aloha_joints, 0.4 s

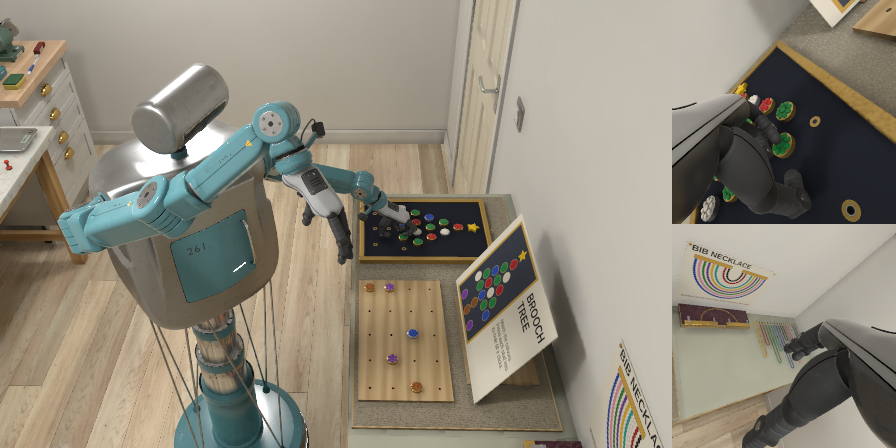R joints 122 -15 -54 38 55 -106 46, 505 54 621, 0 0 -100, 100 0 0, 96, tips 15 -12 123, 21 106 124, 4 106 125. L joints -45 14 51 106 35 -44 13, 108 606 27, 2 2 -100, -64 -77 -2, 22, tips 17 -20 107, 17 -71 104, 7 -44 74. Torso joints 457. Base. Camera 1201 -436 1386, -61 45 -65, 61 79 -3
[-0.784, 0.253, 0.887, 1.842, 0.615, -0.770, 0.220, 0.23, 0.017, -0.020, 0.107, 0.017, -0.071, 0.104, 0.007, -0.044, 0.074, 2.127, -0.270, -0.945, 0.657, 0.955, -1.853, 0.799, 1.00, 0.015, -0.012, 0.123, 0.021, 0.106, 0.124, 0.004, 0.106, 0.125, 0.457, 0.000, 0.000, 0.000]

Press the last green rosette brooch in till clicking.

[-0.803, 0.257, 0.900, 1.905, 0.618, -0.837, 0.245, 0.26, 0.017, -0.020, 0.107, 0.015, -0.077, 0.111, 0.007, -0.044, 0.073, 2.129, -0.271, -0.945, 0.654, 0.955, -1.853, 0.798, 1.00, 0.015, -0.012, 0.123, 0.021, 0.106, 0.124, 0.004, 0.106, 0.125, 0.457, 0.000, 0.000, 0.000]
